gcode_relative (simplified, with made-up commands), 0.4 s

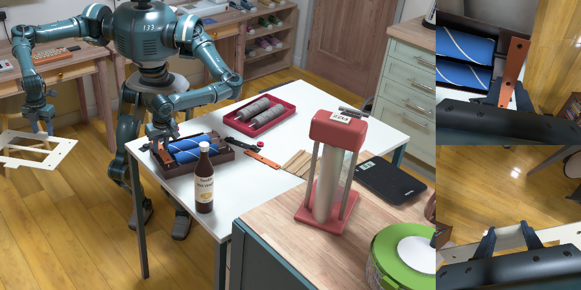R 546 -210 109, 1 1 -100, -5 100 1, 49. L 473 238 87, -13 -13 -98, 69 -73 1, 27. Base. Camera 1785 827 1099, -79 -22 -57, -28 96 2

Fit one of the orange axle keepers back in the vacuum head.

T1 G91 G1 X0.0 Y0.0 Z0.0 A0.0 B0.0 C0.0 S39.1
T2 G91 G1 X0.3 Y0.5 Z-11.1 A-0.1 B0.7 C0.0 S0.0
